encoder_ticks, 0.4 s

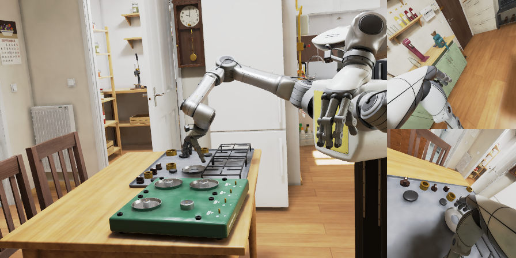R joints 103 69 -113 104 -104 86 -49, 570 -372 93, -1 0 -100, 23 -97 0, 104, tips 7 -25 126, 25 129 124, 7 129 125, -11 130 120. L joints 40 129 -32 121 95 -62 58, 472 569 352, 0 -1 -100, -85 -53 1, 104, tips 9 10 133, 25 -112 135, 6 -113 135, -11 -113 131. Torso joints 588. Base. Camera 960 1299 539, -23 -96 -18, -97 25 -8
3223,2836,760,3234,869,3025,1487,104,7,-25,126,25,129,124,7,129,125,-11,130,120,2499,3519,1686,3425,3132,1348,2711,104,9,10,133,25,-112,135,6,-113,135,-11,-113,131,588,0,0,2048

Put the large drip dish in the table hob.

3183,2937,731,3232,791,2964,1421,103,7,-27,125,25,130,124,7,128,125,-11,129,121,2498,3518,1686,3425,3131,1348,2711,104,9,10,133,25,-112,135,7,-113,135,-11,-113,131,588,0,0,2048
